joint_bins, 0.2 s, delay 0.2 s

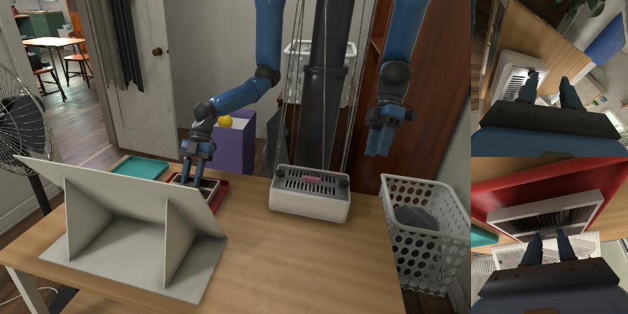R joints 27 -10 96 22 -51 -35, 481 -344 58, 64 0 -77, -1 100 0, 31. L joints -9 -32 135 0 -67 -60, 361 168 180, 58 -10 -81, 78 38 51, 43. Torso joints 768. Base. Camera 1150 4 562, -83 -25 -49, -29 96 0

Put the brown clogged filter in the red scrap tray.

128 129 125 129 130 126 130 128 128 128 128 128 128 116 128 128 128 128
